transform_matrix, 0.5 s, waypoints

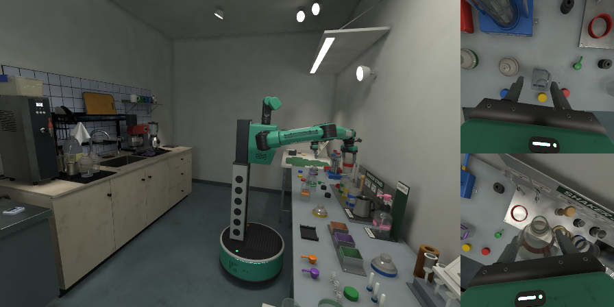R 701 63 270, 17 12 -98, 58 -81 0, 76. L 514 419 210, 20 -2 -98, -13 -99 -1, 58. Base. Camera 219 -1659 605, -26 95 -20, 96 27 4
right matrix: 0.794 0.584 0.171 0.701 0.571 -0.812 0.122 0.063 0.210 0.000 -0.978 0.270; gripper: 0.076
left matrix: 0.971 -0.130 0.201 0.514 -0.129 -0.991 -0.021 0.419 0.202 -0.006 -0.979 0.210; gripper: 0.058
base: 0.000 0.000 0.000

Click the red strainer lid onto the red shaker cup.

right matrix: 0.794 0.584 0.170 0.701 0.572 -0.812 0.115 0.068 0.205 0.006 -0.979 0.269; gripper: 0.068
left matrix: 0.971 -0.131 0.201 0.515 -0.128 -0.991 -0.028 0.423 0.203 0.001 -0.979 0.208
base: 0.001 0.103 0.003
